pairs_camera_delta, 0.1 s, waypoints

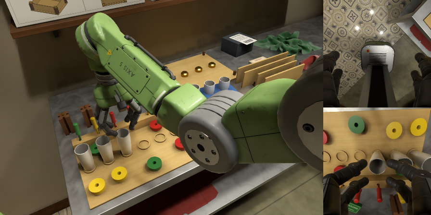R -113 49 627, 6 77 63, -89 33 -32, 32, tips 19 -24 147, 18 24 147, -18 24 147, -18 -24 147. L -179 224 273, 6 77 63, 39 -60 70, 126, tips 18 74 147, 18 -74 147, -18 -74 147, -18 74 147. Base. Camera 554, -6 -77 -63

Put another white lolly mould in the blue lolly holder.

R: position x=+0 y=+2 z=+2 rotation rx=+0.0 ry=+0.0 rz=+0.1 thumb thumb_x=+0 thumb_y=+1 thumb_z=-1 index index_x=+0 index_y=-1 index_z=+0 middle middle_x=+0 middle_y=+0 middle_z=+0 ring ring_x=+0 ring_y=+0 ring_z=+0 | L: position x=+0 y=+0 z=+0 rotation rx=+0.1 ry=+0.0 rz=+0.0 | base forward=+0 left=+0 turn_left=+0.0
